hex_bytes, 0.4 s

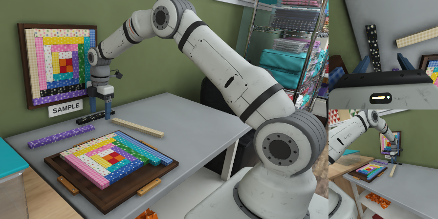R -220 400 905, 0 100 0, 78 0 -63, 82. Base. Camera 434, 4 37 93, 100 -9 0

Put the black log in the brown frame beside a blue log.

8007FD8898128107FD9E9800800800
